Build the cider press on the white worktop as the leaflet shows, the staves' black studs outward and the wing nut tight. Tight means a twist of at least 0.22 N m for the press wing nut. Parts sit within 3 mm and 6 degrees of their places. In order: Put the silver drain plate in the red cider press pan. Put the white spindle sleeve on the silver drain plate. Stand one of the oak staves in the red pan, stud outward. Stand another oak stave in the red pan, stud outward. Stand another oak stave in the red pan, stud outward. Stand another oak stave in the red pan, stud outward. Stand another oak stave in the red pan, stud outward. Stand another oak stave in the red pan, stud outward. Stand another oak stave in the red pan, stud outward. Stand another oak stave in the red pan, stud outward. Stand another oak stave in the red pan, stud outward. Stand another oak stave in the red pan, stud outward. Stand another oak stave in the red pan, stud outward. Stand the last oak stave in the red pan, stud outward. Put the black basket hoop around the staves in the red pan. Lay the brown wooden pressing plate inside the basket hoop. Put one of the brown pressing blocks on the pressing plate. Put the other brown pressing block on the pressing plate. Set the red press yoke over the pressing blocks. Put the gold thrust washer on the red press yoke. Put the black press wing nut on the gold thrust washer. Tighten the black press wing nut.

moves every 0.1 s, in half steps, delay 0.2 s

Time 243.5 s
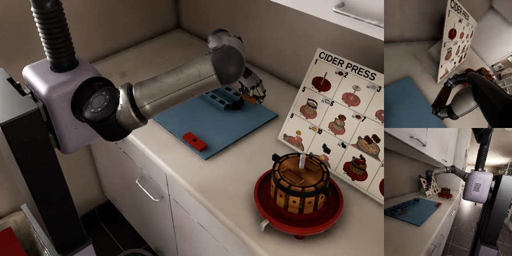C539 R537684505504599515574507433046t512509605i520567605m506568605r491536547e512619441

R537458374496508508500
R533458374496508508500
R529458374496508506500t502512499i499494500m499494499r500501499
R525458374496508506500
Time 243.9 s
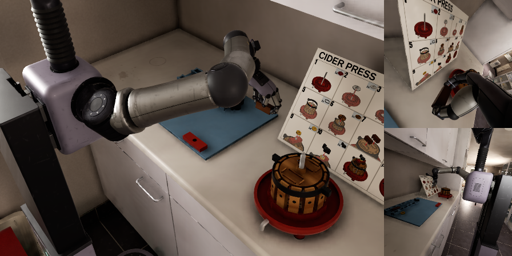C539 R544677482500599513571509430046t512509605i520567605m506568605r491536547e510619420

R523460374496508508500e467538398
R521460372496508508500e465548406
R519460372496508508500e463552416
R515460372496508508500e460556424
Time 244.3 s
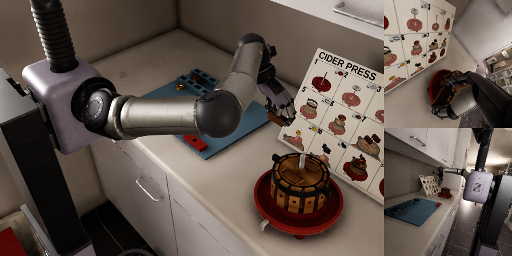C539 R549670459496599512567511427046t513509605i520568605m505567605r491537546e504625402

R511464378498508508500
R507476406498506506500
R504488438t500513498m500495499
R502498462496502502500
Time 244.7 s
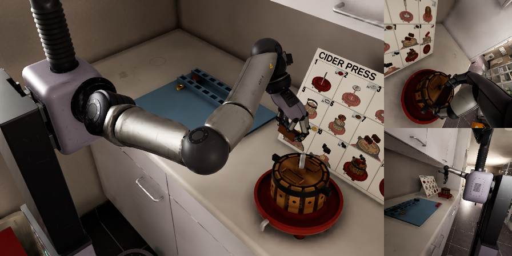C539 R551664438492599512563514424046t513509605i520568605m505567605r491537546e498635390

R502500470
R500502472498502502500
R500502470
R500514468500504502500t500512499i500493499
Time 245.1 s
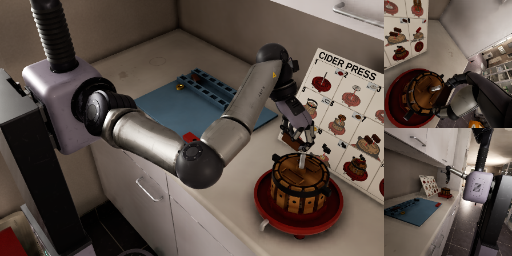C539 R551664431491599510562514423046t513510604i520568605m505568605r491537546e496638388

R500538464
R500560466
R500568476498502500500e480524480
R498554490
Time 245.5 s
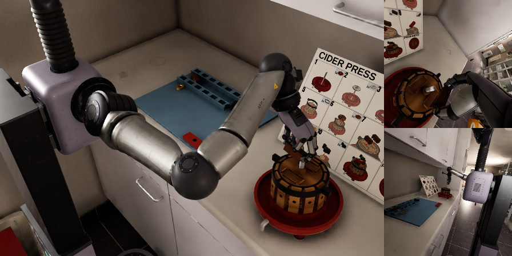C539 R552669425490599511561514422046t512509604i520567605m505568605r491537546e493644385

R498530498e492492490
R498510502500500500500
hold
hold
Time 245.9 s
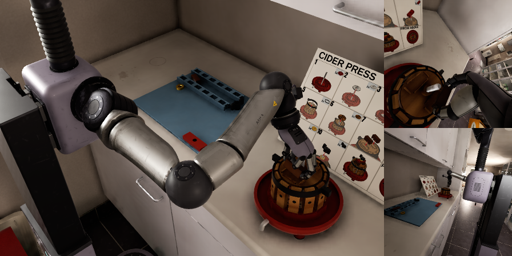C539 R552677423490599510560514421046t512509604i520567605m505568605r491537546e491645383

hold
R498502502504500496500
R496506504508500490500
R496508502510502488500
R496508502510502488500
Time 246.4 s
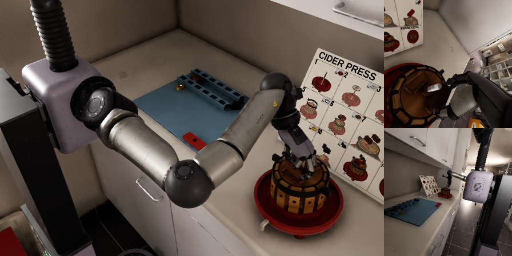C539 R552677423491599511560514422046t512509604i520567605m505568605r491537546e490645382

R498510502506500492500
R498512502
R498512502500500498500
R498508502
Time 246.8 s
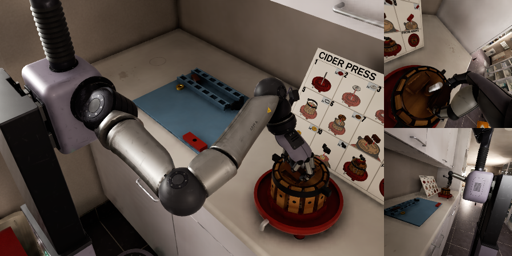C539 R552679424498599516561515422046t512509604i520567605m505568605r491537546e487648381

R500504500
R502502498
R502502498496500496500
R498502502490498492500
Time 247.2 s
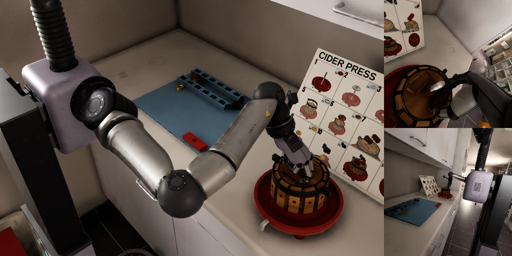C539 R552680424498599516561514422046t512509604i520567605m505568605r491537546e487648380

R494502506484496488500
R494502508482496486500
R498500510
R502500508494500492500
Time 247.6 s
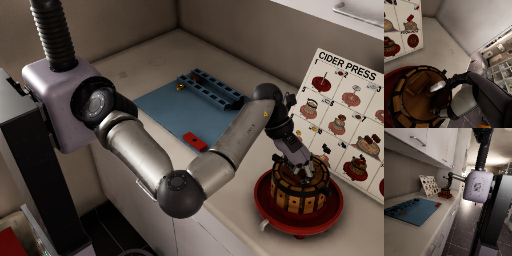C539 R552681423503599510563506422046t512509604i520567605m505568605r491537546e487648380

R500500504506500488500
R496502500514500480500
R492502496522500474500
R490504496524500472500
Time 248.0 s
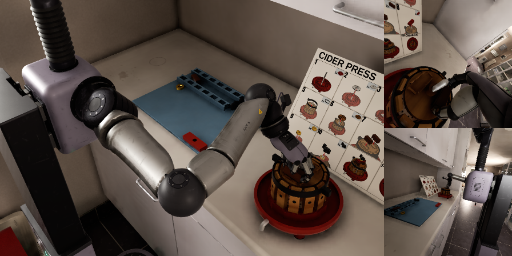C539 R552681424510599508563500422046t511509604i520567605m505568605r491537546e485650379

R492504496520500476500
R492502498514500482500
R494502500
hold
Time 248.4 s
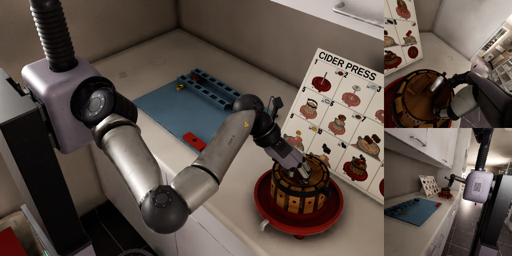C539 R551682423525595521563501422046t512509604i520567605m505568605r491537546e476656375

R498502502
hold
hold
Rt501506500i500497500m500497500
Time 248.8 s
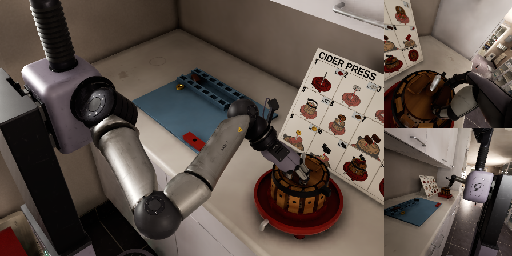C539 R551682423528593523563501422046t512509604i520567605m505568605r491537546e475657375

Rt499500500i500499500m500500501
Rt500499500i500502500m500502500
Rt500498500i500503500m500503500
Rt500497500i500504500m500505500
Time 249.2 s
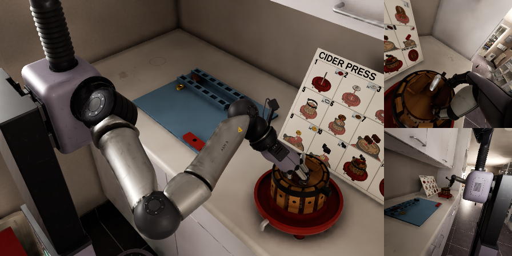C539 R551682423528593523563500422048t512508604i520568605m506568605r491537546e475657375

Rt500494500i500506500m500507500r500499502
Rt500496500m500507500r500498505
Rm500504500r500498506
Rm500501500r500498506
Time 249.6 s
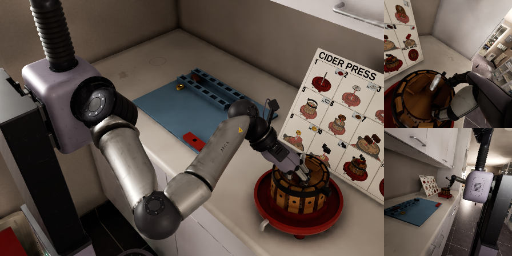C539 R551682423527593523563501422059t512503604i520574605m506575605r491535548e475657375

Rr500499504
R498486504500498500500r500500503
R498466504
R494438516500492500500
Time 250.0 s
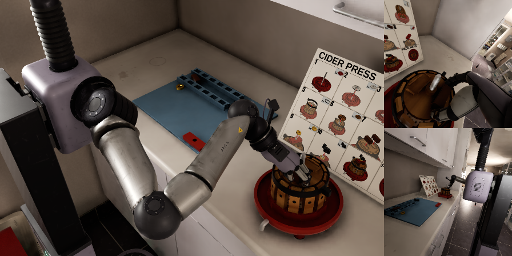C539 R551682423527593523563501423060t512503604i520575605m506576605r491534554e475657375

R488416534498484500500
R480416554496472502500
R476434572496464502500
R471464582496458504500
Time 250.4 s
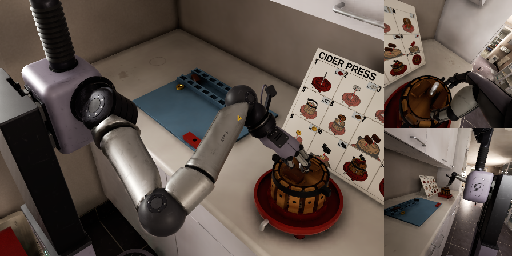C539 R549670428525594525570500428060t512503604i520575605m506576605r491534555e479654376

R467490588496456504500
R465508590494454504500t501501500m500499500
R465516592494454504500
R465520594496452502500
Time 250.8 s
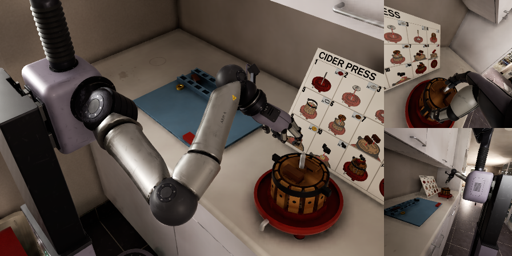C539 R543666443516595527586500449060t512503604i520575605m506576605r491534555e484650379

R467520594496452502500
R465520592496452502500
R465520592494454502500
R465520592494454502500
